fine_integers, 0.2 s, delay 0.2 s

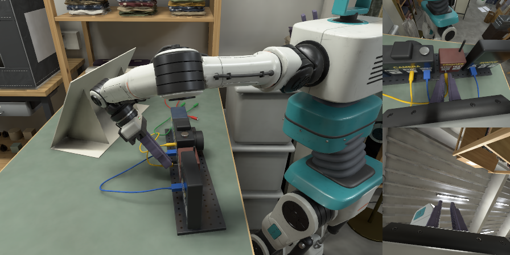R 285 -132 406, 16 36 92, 62 69 -37, 26. L 211 500 61, -39 -45 -80, -89 40 21, 11. Base. Camera -362 783 549, 73 -47 -51, -54 -84 1
28467,-13173,40608,-4101,242,-6952,2591,21113,49964,6057,14328,-20657,2037,1050,0,0,0

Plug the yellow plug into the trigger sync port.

28471,-13146,40611,-4107,241,-6952,2591,20645,49039,6074,14329,-20639,2072,0,1,5,0
